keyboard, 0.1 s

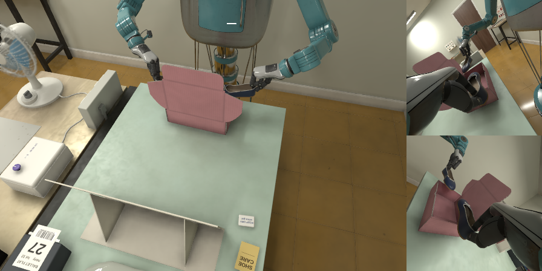R -206 710 877, 15 94 -30, 59 -33 -74, 0, tips 14 40 123, 17 51 125, 6 45 63. L 180 712 808, -23 97 12, 97 24 -8, 0, tips 15 -39 124, 17 -51 125, 6 -45 63. Base. Camera 850, -2 78 63, 100 3 0

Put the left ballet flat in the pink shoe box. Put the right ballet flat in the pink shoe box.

R> d23 f1 s15 q1 L> a25 f1 w3 e2 thumb 1 0 0
